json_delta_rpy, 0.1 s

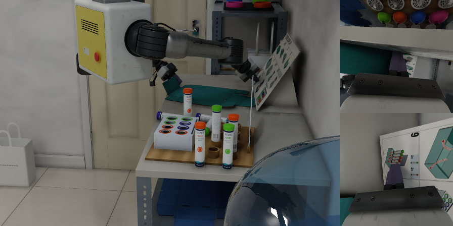R 754 40 921, 76 8 -65, 63 -37 69, 0. L 465 275 886, 41 -67 -62, 85 52 0, 0. Base. Camera -743 -1607 1528, 49 80 -34, 85 -53 0

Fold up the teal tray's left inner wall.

{"right": {"grip": 0.05}}
